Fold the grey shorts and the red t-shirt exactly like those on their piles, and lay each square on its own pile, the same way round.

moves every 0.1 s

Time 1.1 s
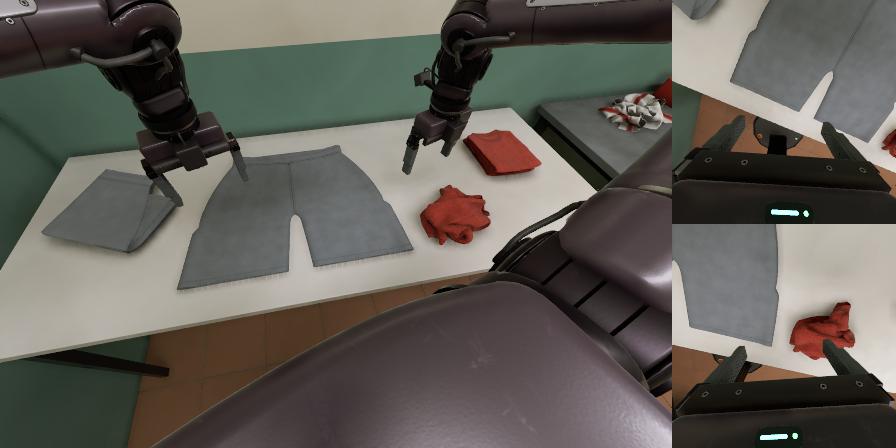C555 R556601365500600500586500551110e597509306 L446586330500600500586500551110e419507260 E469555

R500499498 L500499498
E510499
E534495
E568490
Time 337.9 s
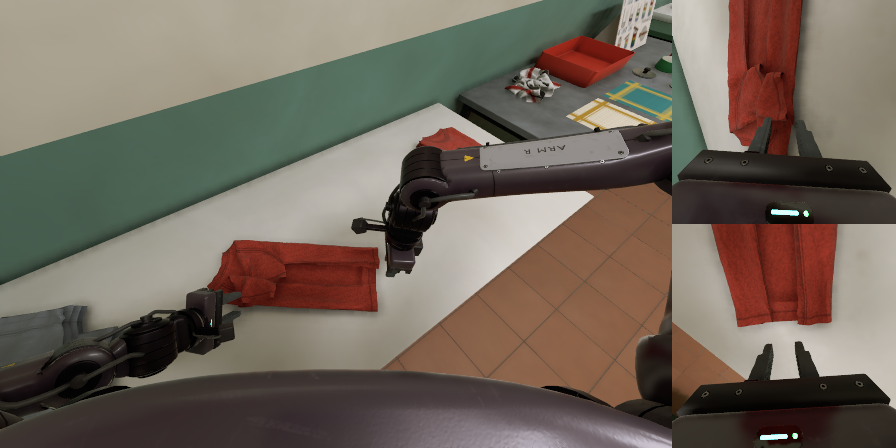C554 R535638318499600500506500600031e599535298 L445646299523580556495558419033e372549228 E500554

L505509505503500499500
L504508505
L503506504
L502505503
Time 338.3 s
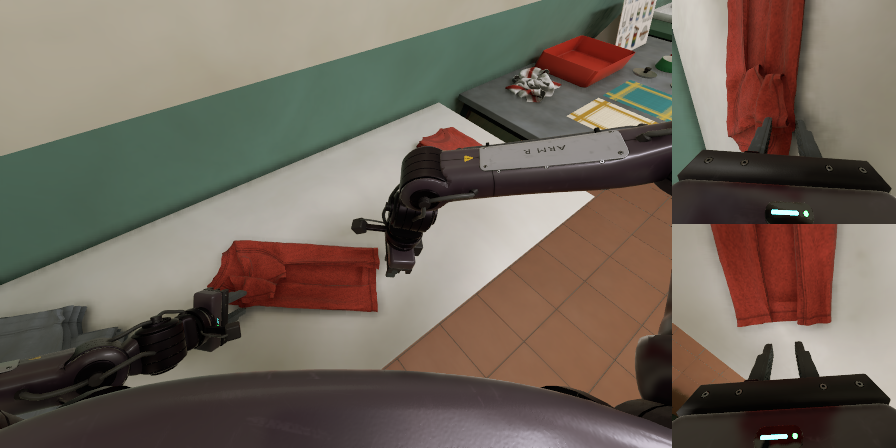C554 R535638317499600500506501600031e599535298 L446650301524578558495560420033e371551235 E500554

hold
hold
L501499499
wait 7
L502499499
hold
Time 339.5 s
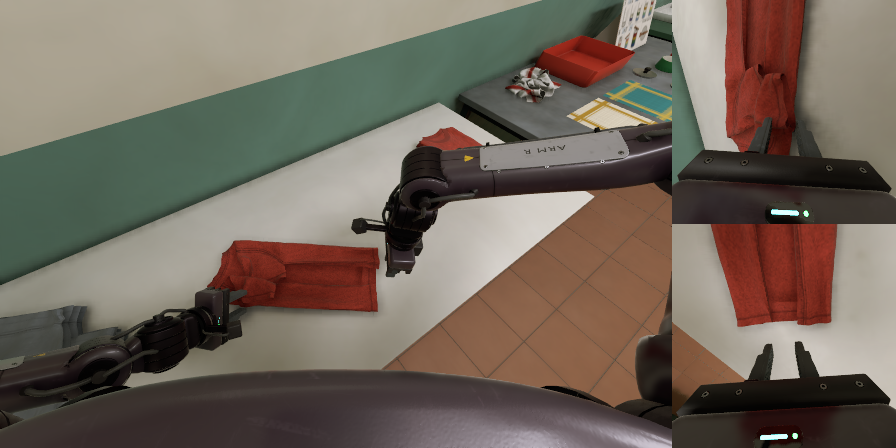C554 R535638317499600500506500600031e599535298 L447651302524578558495560420033e371551237 E500554

hold
hold
L500499499500500500490
L500499499500500500490
L501499499500500500490
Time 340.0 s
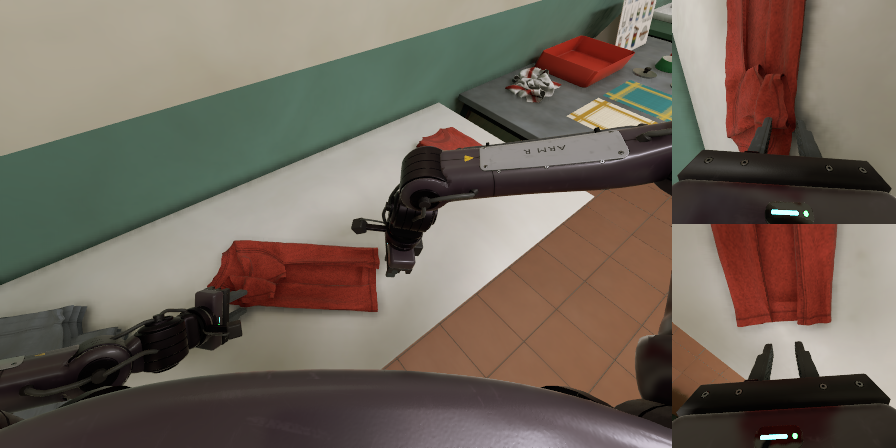C554 R535638317499600500506500600031e599535298 L447651302524578557495560420033e371551237 E500554

hold
hold
L501500499501500500495
hold
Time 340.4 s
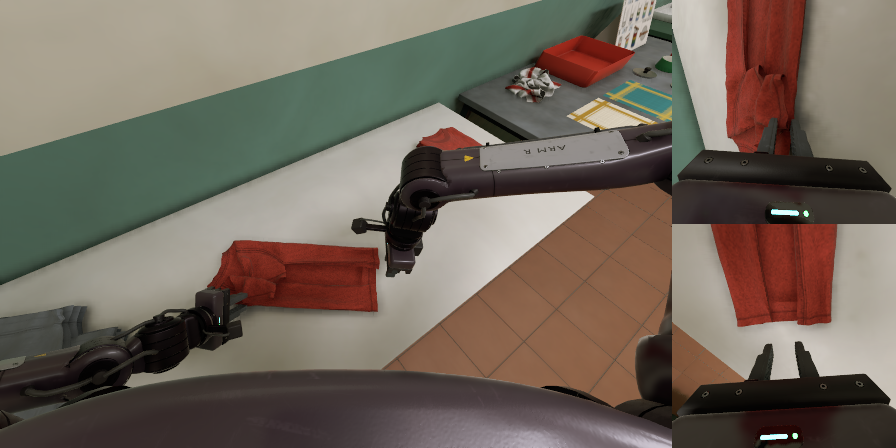C554 R535638317499600500506500600031e599535298 L447651301524578558495561421018e371551237 E500554

hold
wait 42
L500499499500500501491
L500499499500500501491
L501499499500500500491
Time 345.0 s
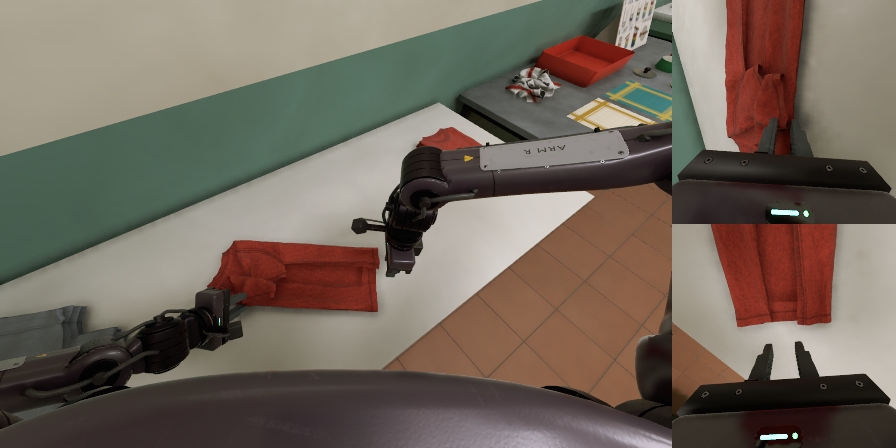C554 R535638317499600500506500600031e599535298 L447651301524578558495560420018e371551237 E500554

hold
hold
L501499499500500500495
L501499499500500500495
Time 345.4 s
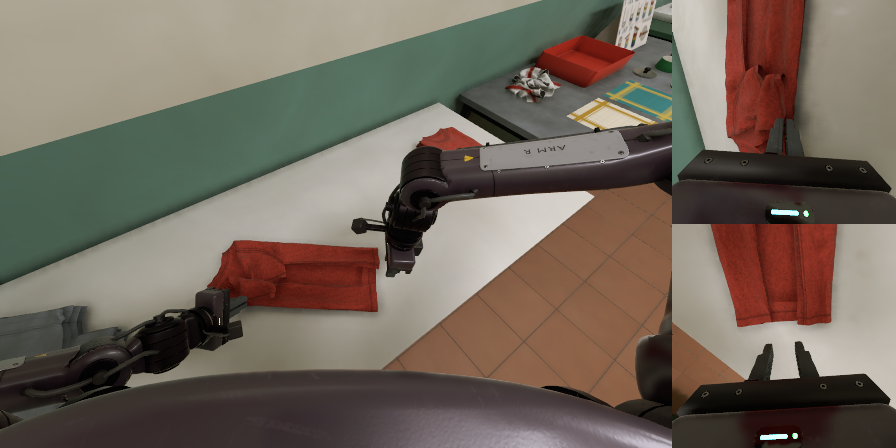C554 R535638317499600500506500600031e599535298 L447651301524578558495560420003e371551237 E500554

hold
L500500499
hold
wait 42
L502495500498500500500
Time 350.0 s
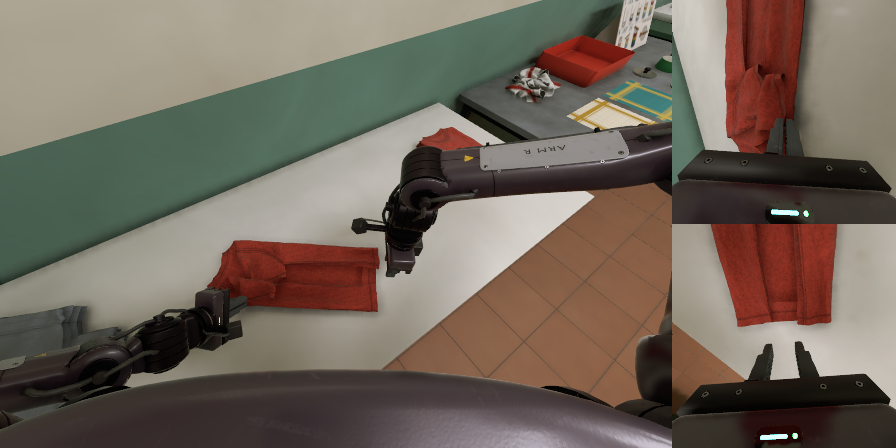C554 R535638317499600500506500600031e599535298 L447651301524578557495560420003e371551237 E500554

L502490501496500501500
L501487502495500502500
L501486503494499502500
L501486505493499502500
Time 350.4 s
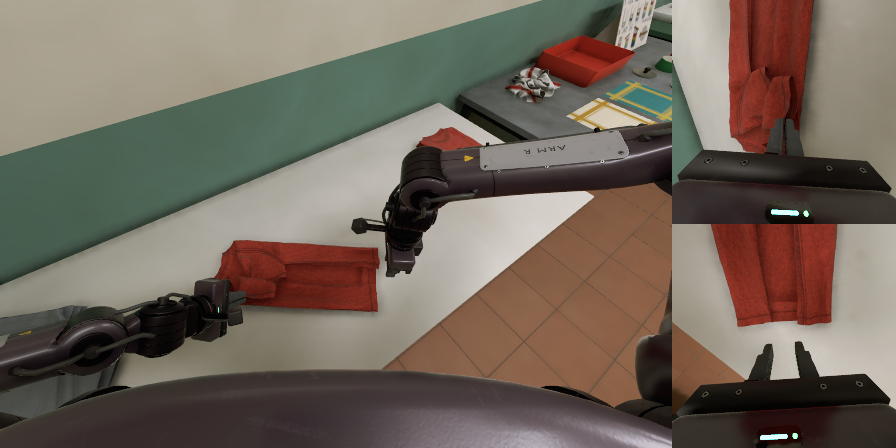C554 R535638317499600500506500600031e599535298 L447645303522583551495553415003e371550234 E500554

L501487507491499503500
L501488509490499503500
L501489511488499504500e504501543
L501490514486499506500
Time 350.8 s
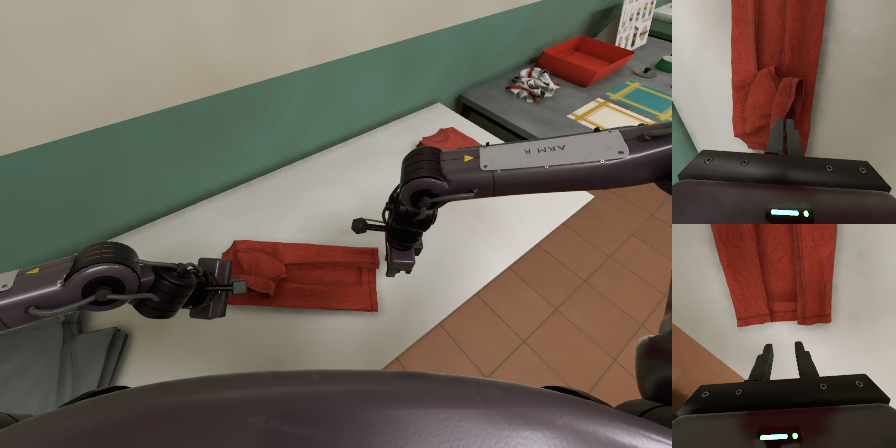C554 R535638317499600500506500600031e599535298 L447640308517591537493538408003e372550246 E500554

L502491517484498507500
L502492521483498507500
L502495521482498507500
L502498520484499506500e527491550
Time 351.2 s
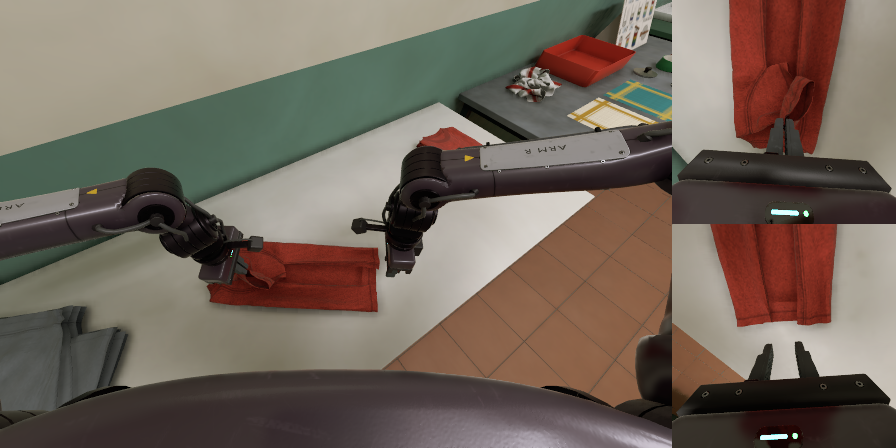C555 R535638317499600500506501600031e599535297 L448637317506599513494514401003e380548271 E500554

L502502519485500505500e527492542
L502506519486500504500e528496538
L502508518486500503500e529496535
L502509516487500503500e531495532
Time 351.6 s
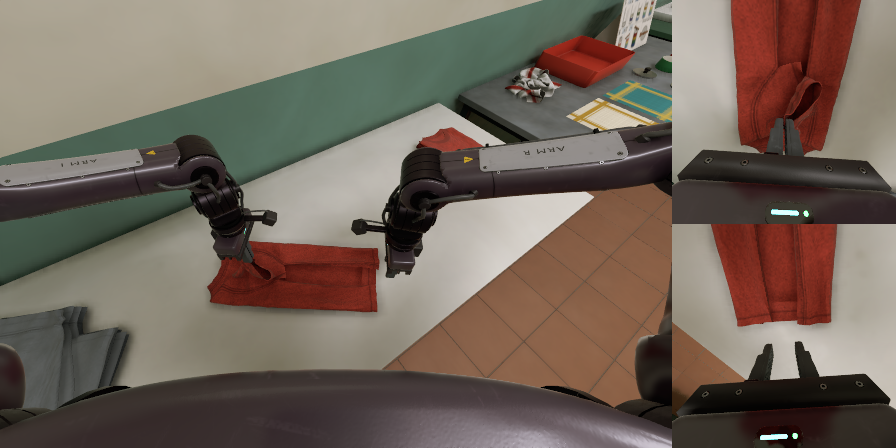C555 R535638317499600500506500600031e599536297 L448641325501600491493491401003e392546287 E500554

L501510514489500503500e530493528
L501510511491500502500e529495523
L501509509492500501500e525497519
L501510507493500500500e524501516
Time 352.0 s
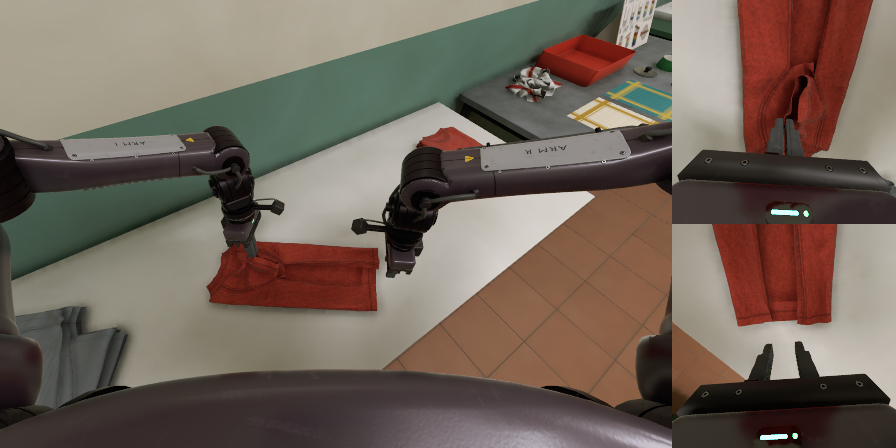C555 R535638317499600500506500600031e599535297 L448645331498597477494477403002e404543297 E500554

L500511506494500500500
L500511504494500501500
L500509502495500501500
hold
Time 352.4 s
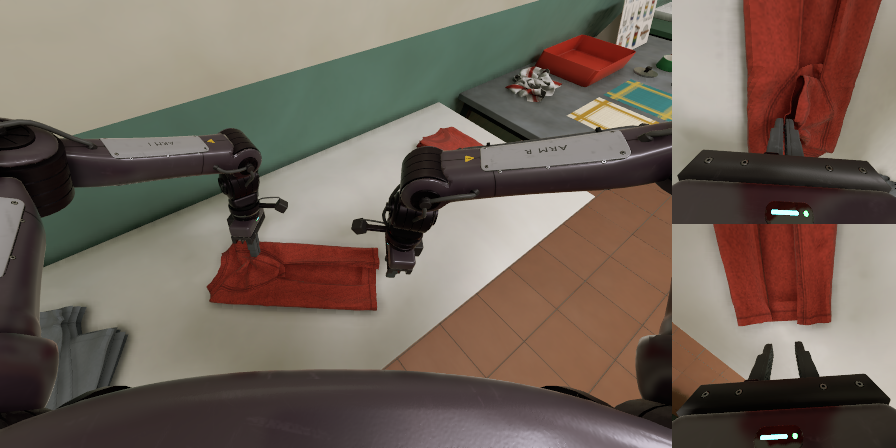C555 R535638317499600500506500600031e599535297 L449650332498595469494469405002e412546301 E500554

L500501499
hold
hold
hold
hold
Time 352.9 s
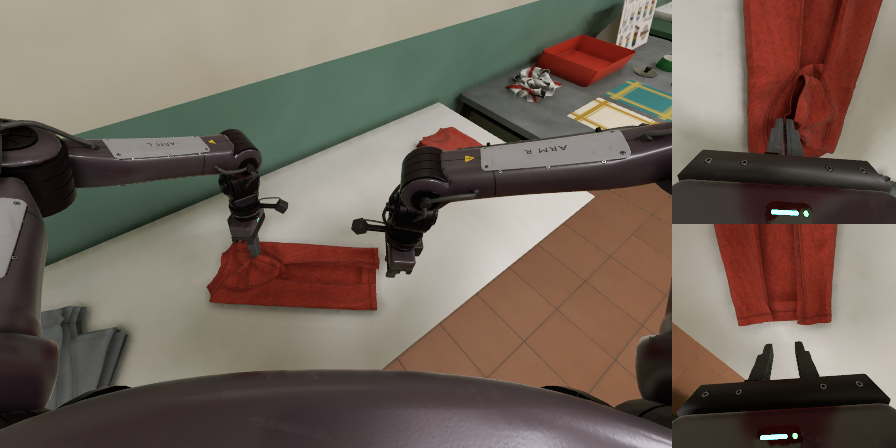C555 R535638317499600500506500600031e599535297 L449650333498595469494469405002e412546302 E500554

L500501499501500500508
L499502500502500499518
L499502499
L500501499502500500520
